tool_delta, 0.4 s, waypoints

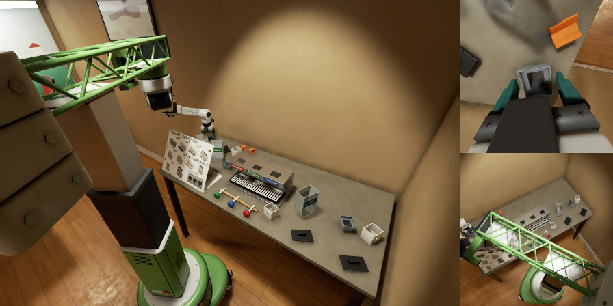R -241 844 1499, 0 100 0, -96 0 28, 78. Base. Camera 890, -4 55 83, 100 8 0

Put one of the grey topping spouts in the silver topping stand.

R500500500500499499468 B500500500
